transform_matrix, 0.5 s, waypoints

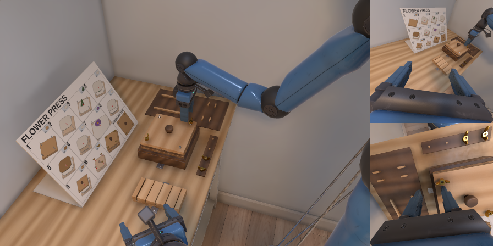R 555 -344 899, -1 0 -100, 0 100 0, 48. L 473 206 1073, 61 -61 -50, -71 -71 0, 94. Base. Camera 265 556 1757, 23 -68 -69, -95 -31 0
right matrix: -1.000 0.000 -0.006 0.555 0.000 1.000 0.003 -0.344 0.006 0.003 -1.000 0.899; gripper: 0.048
left matrix: 0.357 -0.709 0.608 0.473 -0.354 -0.705 -0.615 0.206 0.865 0.004 -0.502 1.073; gripper: 0.094
base: 0.000 0.000 0.000

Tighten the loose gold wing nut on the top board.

right matrix: -1.000 0.000 -0.002 0.514 0.000 1.000 0.002 -0.357 0.002 0.002 -1.000 0.900
left matrix: 0.356 -0.709 0.609 0.472 -0.354 -0.705 -0.615 0.206 0.865 0.003 -0.502 1.073
